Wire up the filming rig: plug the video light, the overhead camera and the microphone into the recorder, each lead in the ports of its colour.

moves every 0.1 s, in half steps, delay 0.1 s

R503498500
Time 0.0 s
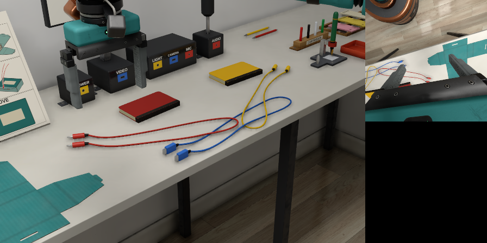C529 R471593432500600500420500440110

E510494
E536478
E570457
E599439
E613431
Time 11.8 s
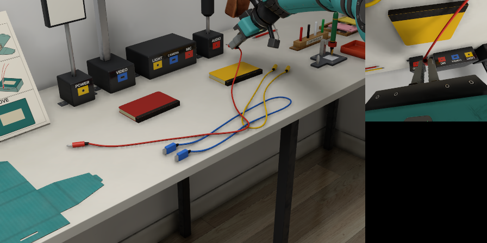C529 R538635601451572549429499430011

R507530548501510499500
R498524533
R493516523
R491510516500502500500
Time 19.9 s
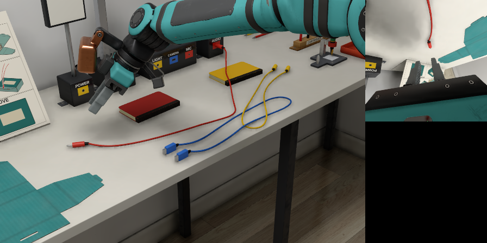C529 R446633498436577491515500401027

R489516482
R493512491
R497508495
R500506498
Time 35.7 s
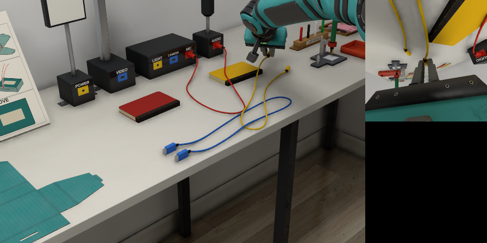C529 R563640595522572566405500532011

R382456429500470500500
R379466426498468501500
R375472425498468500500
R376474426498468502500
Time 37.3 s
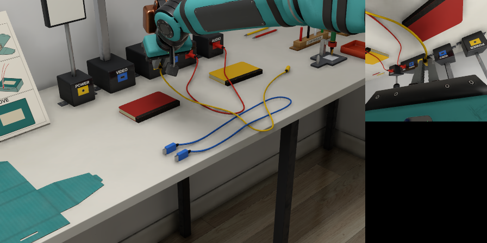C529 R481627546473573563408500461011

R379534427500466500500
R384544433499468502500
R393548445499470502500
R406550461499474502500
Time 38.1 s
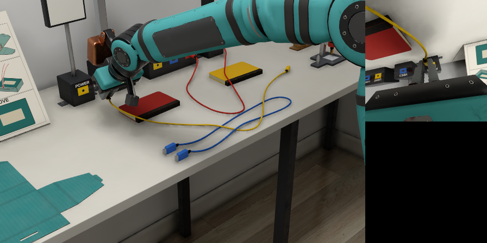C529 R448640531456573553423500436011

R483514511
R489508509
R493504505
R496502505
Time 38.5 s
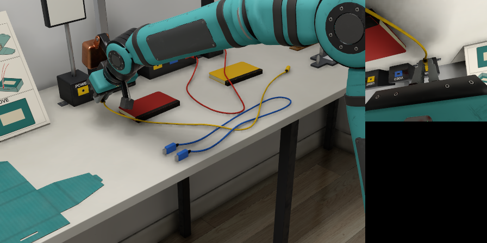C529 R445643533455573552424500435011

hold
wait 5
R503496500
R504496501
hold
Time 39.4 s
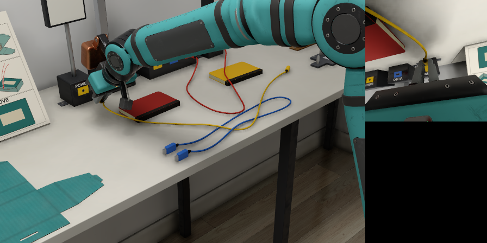C529 R444643534455573552424500435011

R503498500
hold
hold
R494498508
R485498521498500499500
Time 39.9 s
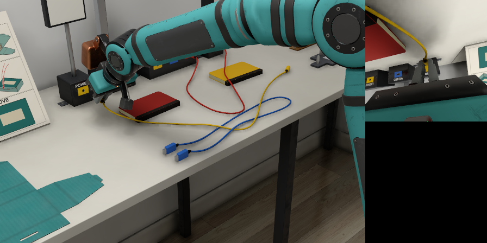C529 R445643534455573552424500435011

R470500538
R461500548497500497500
R463502547
R466498539
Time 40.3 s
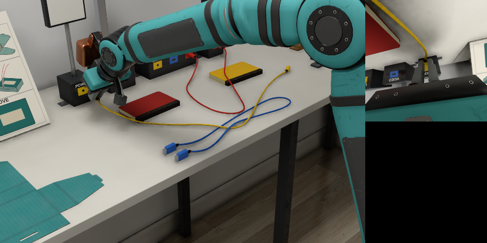C529 R440644540456574551424500435011

R475498529
R482496521
R486498520
R486496520
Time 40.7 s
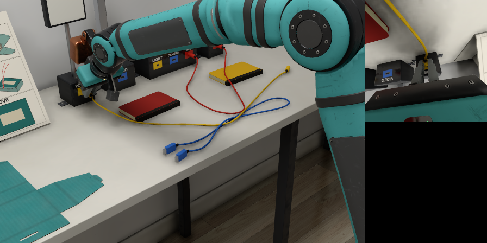C529 R435644545456574551424500435011

R485494521
R485498521
R488498516
hold
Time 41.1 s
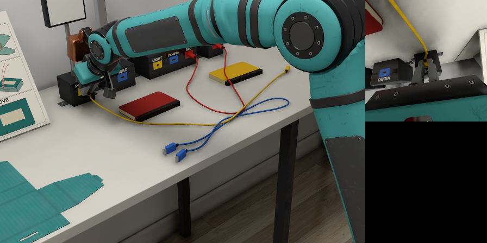C529 R434644547457575550424500435011

R495498506
R500498500
R503498497
R505498497
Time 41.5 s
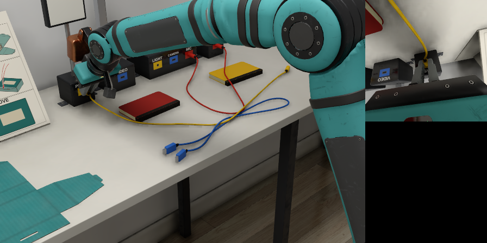C529 R434644547457575550424500435011

R505498497
hold
hold
R505498497500500500516
hold
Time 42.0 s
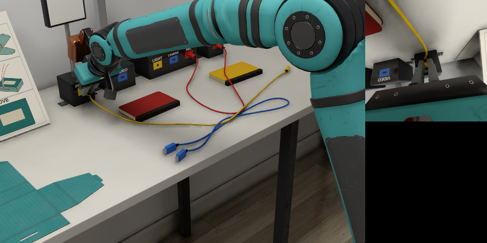C529 R434644547456574551424500435011

hold
hold
R504492495
R509482489
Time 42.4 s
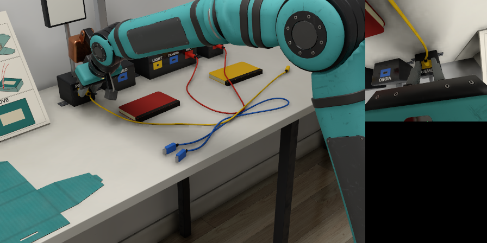C529 R434644546456574551424500435027

R524464481500502500500
R545442473500504500500
R573430473500508500500
R599426482498514499500
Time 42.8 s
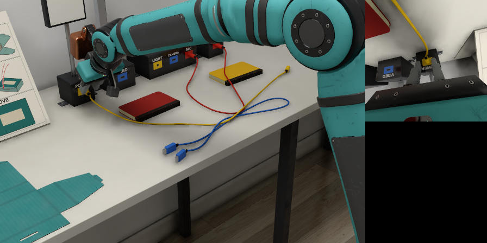C529 R437640544456574551424500435027

R619438500498520499500
R632454518498524499500
R639470534498528499500
R640480544500530497500
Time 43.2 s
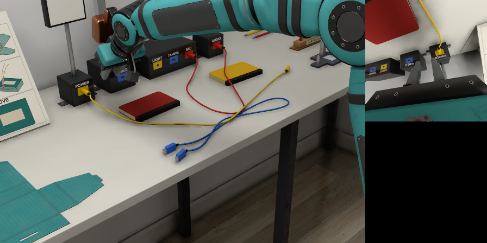C529 R454630543461574555418499443027

R641484550499532497500
R639490551501532498500
R639492553500532500500
R641494553500532500500
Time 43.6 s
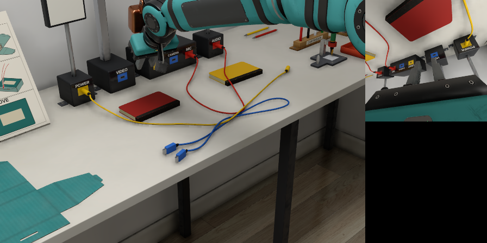C529 R477627551472575560409500457027

R640496554498532499500
R639496555499532497500
R638496554499532497500
R638498556501532498500
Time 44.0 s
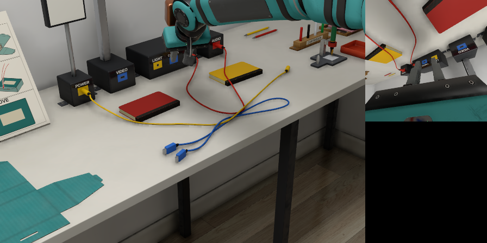C529 R500627559482575563403499474027

R639500555500532498500
R639500555500534498500
R638502554500534500500
R638502556500534500500
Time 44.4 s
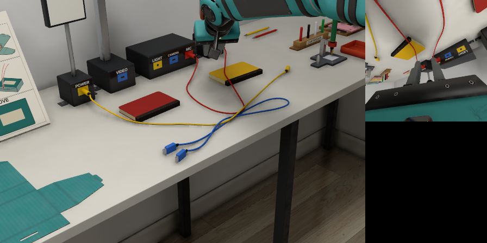C529 R522627568494576565400500492027

R638504555500532500500
R637506554498532498500
R635510552498532498500
R634514551500532498500
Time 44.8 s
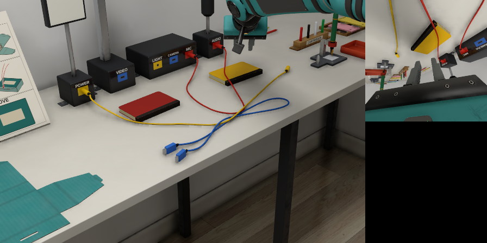C529 R545628578506576565400499510027

R624516547500530498500
R608518542500528498500
R588518533500522498500
R567522525500518500500
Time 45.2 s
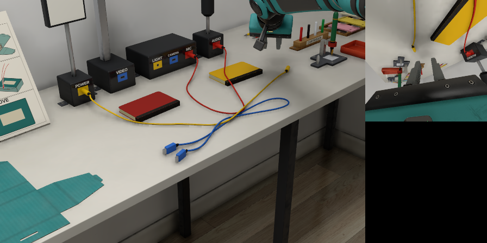C529 R565630586517577562404500527027

R550522518502512499500
R531520511502508499500
R519516506502506499500
R511514502
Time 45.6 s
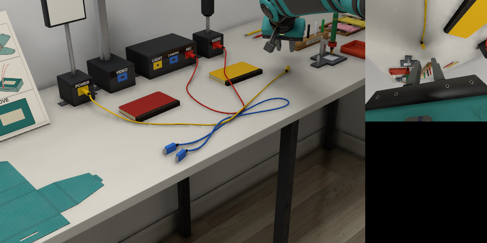C529 R575634590522577560406500535027

R504510500500502500500
hold
R499502498
hold
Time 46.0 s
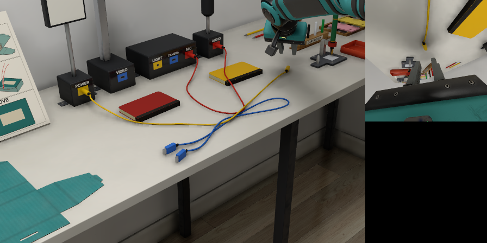C529 R576637590523577560407500536027

hold
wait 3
R499496496
R498496494
hold
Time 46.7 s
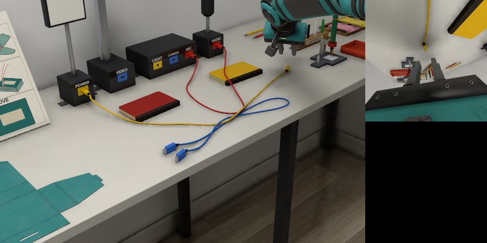C529 R576637590523577560407500536027

R499496496
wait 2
R500504500
R501514504
R505534513500498500500
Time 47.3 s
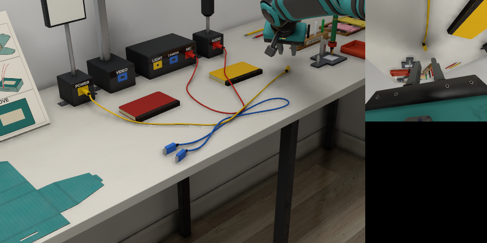C529 R576638590523577560407500536027

R505550519
R507560523
R506560521500498500500
R505550513
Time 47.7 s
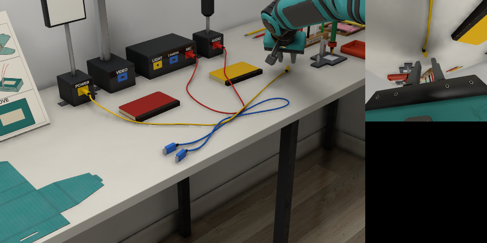C529 R577646594522577560406500535027

R505536507
R503518501
hold
hold
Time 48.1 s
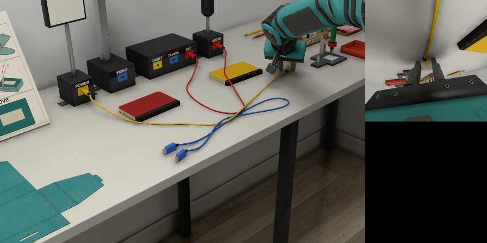C529 R578652595522577560406500535027

hold
hold
R499496498500500500473
hold
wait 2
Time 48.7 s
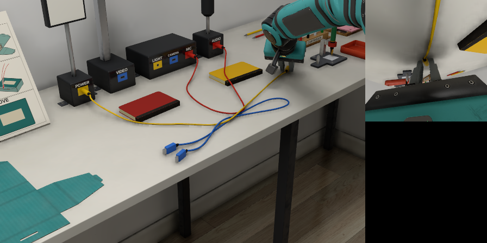C529 R578652595522577560406500535012

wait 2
R499490498
R499478496
R493454492502498499500
R484426487502494499500
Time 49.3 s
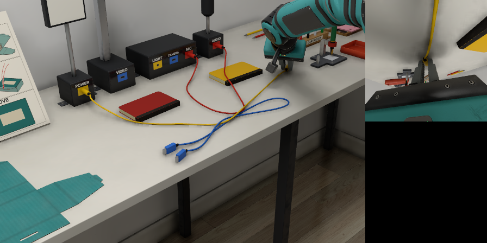C529 R578651595522577560406500535011

R461408480500486500500
R432406471500476500500
R404420465500466500500
R384440460500458500500
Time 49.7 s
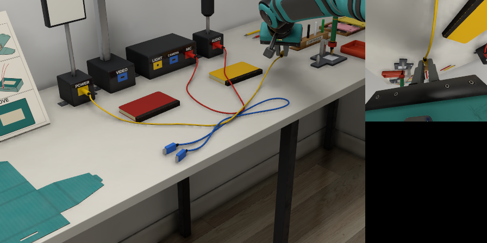C529 R571638592517577562404500527011

R376458457498452500500
R370470457498450502500
R370476457498450502500
R370480456500450502500
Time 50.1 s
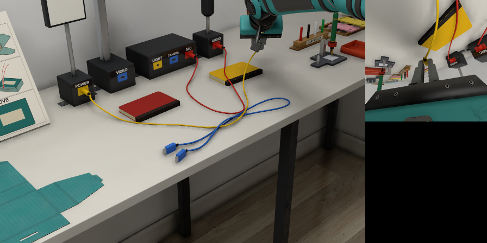C529 R551631586501577564400500501011

R371486455500450502500
R372492454500450502500
R374500455500450502500
R375510456500450500500
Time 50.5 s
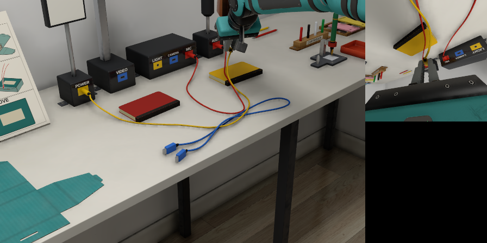C529 R532629580485577562403500477011

R377522457500450500500
R381536460500452500500
R390544470499458502500
R403548485499466502500
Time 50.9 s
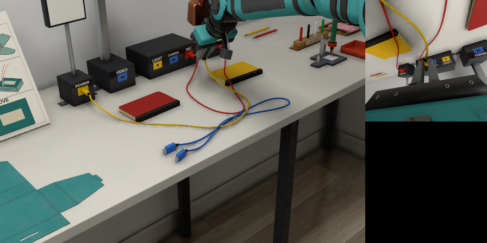C529 R510633572468577555414501448011

R422546500499474502500
R442540513499482502500
R459530517
R472520516
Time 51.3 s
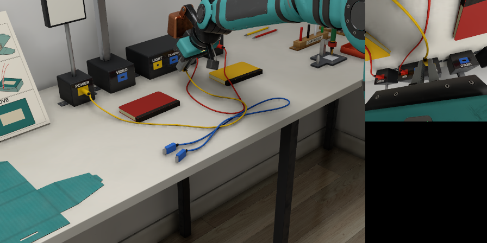C529 R497640572460578549423500436011

R480512512500498500500
R487508510
R492504506
hold
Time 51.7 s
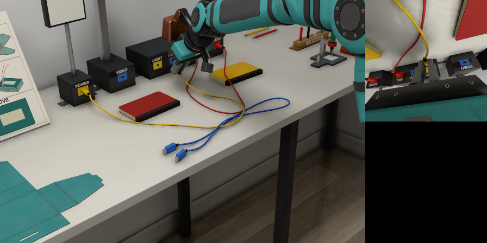C529 R494643575459578548424500435011

hold
R500498500
hold
hold
hold
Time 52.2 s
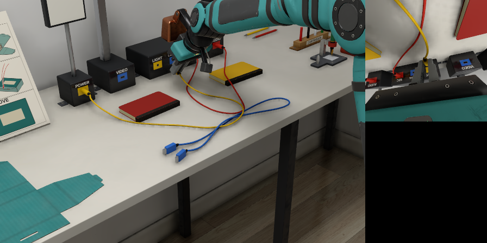C529 R493643575459578548424500435011

R492498506
R483500517500498500500
R467502533500496500500
R458502546500494500500
R458500546
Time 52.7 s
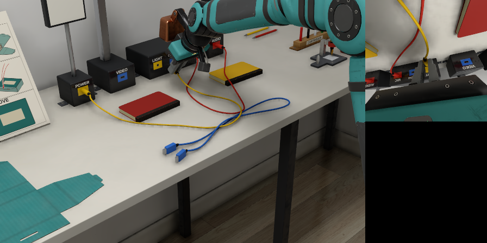C529 R491644578459578547424500435011

R466498539
R476496527
R483496519
R484496518
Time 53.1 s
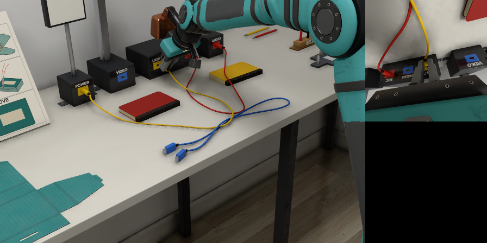C529 R485644585458578547426500433011

R482496517
R481498518
R483498519
R485498516
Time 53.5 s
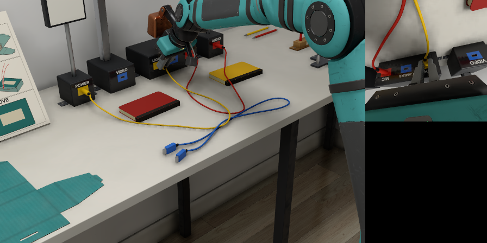C529 R483644587458578546426500433011

hold
R495498506
R499498499
R501498496
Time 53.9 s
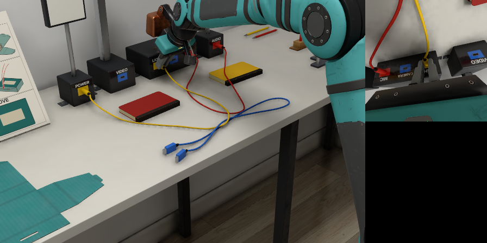C529 R482644588459579545426499433011

R504498493
hold
hold
R503496494500500500500
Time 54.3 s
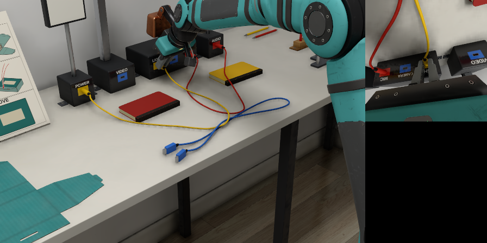C529 R482644588458577547425500433011

hold
hold
R503496494499500499516
hold
hold
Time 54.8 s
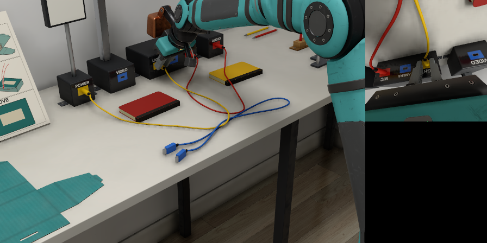C529 R482644588458577547425500433019

hold
R501496499
R505488491
R512476484
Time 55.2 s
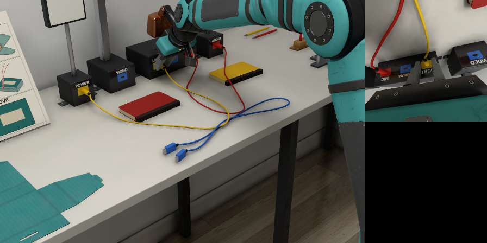C529 R483644588458578547425500433027

R523454465500496500500
R532436446501492499500
R538424419501482499500
R537428401501472499500
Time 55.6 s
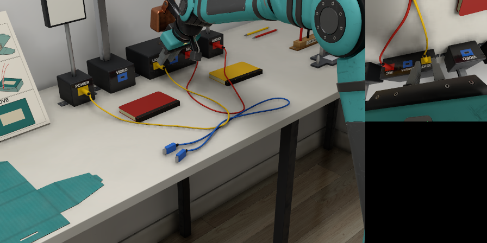C529 R486637582457578546427500432027

R529442392500462497500
R521460392500456497500
R514474393502452496500
R509484396502452496500
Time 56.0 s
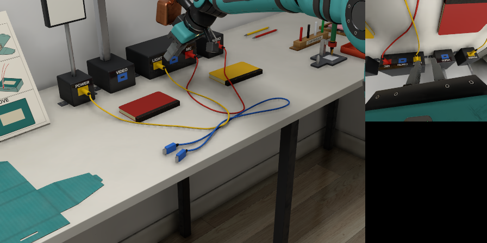C529 R491628565450578537443502418027

R507488397502450496500
R505490399500450496500
R506494400500450496500
R505496402503450497500
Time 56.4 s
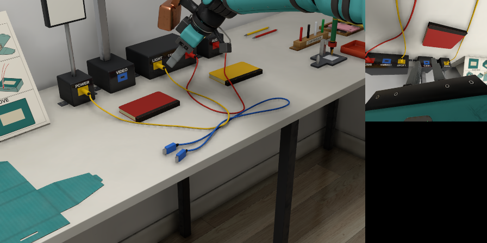C529 R492626549443579523467504406027

R505498402503452497500
R504496403503452497500
R505498404504452497500
R505496403506450497500
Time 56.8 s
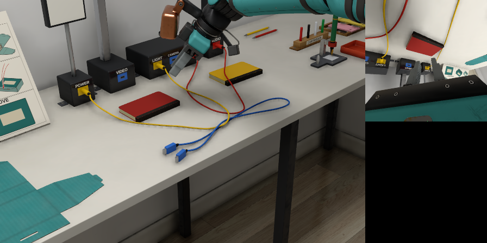C529 R493626533440580509494507400027

R507498404506450498500
R506498404506450498500
R507498404506452499500
R507500406506452499500
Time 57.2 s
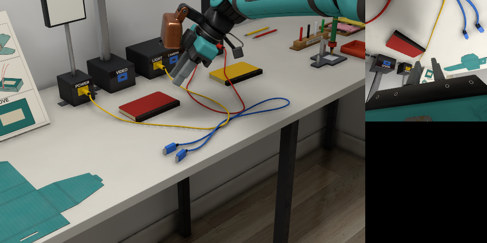C529 R494626518441580496522511403027

R507500407508452502500
R507502408508452503500
R506504416507456503500
R508508424508460502500
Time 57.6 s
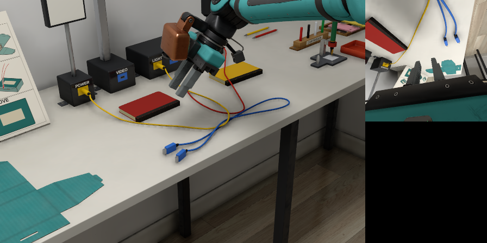C529 R495626503443580484546516413027

R508512438506468501500
R506516451503474502500
R504518464502482501500
R501518476502488501500
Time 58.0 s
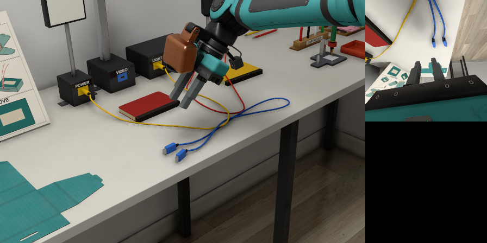C529 R496629493445580476561519423027

R501514486
R502512491500496500500
R501508496500498500500
hold
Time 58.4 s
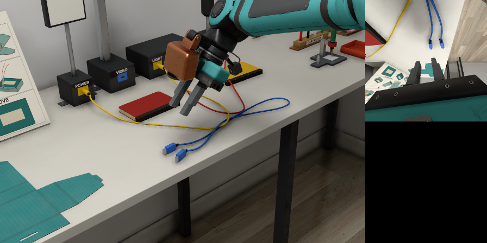C529 R496631490446580474564520426027

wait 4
R503498500
hold
hold
hold
